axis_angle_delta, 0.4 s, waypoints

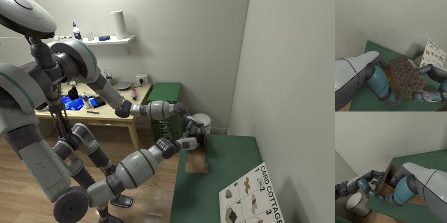R 656 167 872, -12 75 -65, 99 14 -2, 17, tips 22 38 153, 31 76 154, 6 75 155. L 697 228 841, 9 -88 -47, -100 -10 0, 69, tips 22 0 153, 21 -123 155, 8 -55 79. Camera 783 -595 1651, -25 78 -58, 97 25 -8

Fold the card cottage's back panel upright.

right position: 0.0 -0.4 0.3; gripper: 1.6; thumb: -0.1 0.2 0.0; index: -0.1 0.0 0.0; middle: 0.0 0.0 0.0
left position: 0.0 0.0 -0.1; gripper: 5.3; thumb: 0.1 -1.9 0.1; index: 0.1 1.4 0.3; middle: 0.0 0.0 0.0
